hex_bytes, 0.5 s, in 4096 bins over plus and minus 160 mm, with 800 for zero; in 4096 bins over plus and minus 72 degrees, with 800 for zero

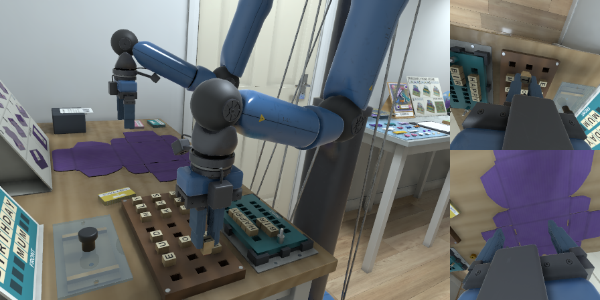R -281 258 936, 0 100 0, -47 0 88, 94. L -5 312 448, 0 100 0, -88 0 -48, 19. Base. Camera 369, 3 33 94, 100 -9 0

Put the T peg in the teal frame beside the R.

80080080080080080000058F319791800800800FFF800800800
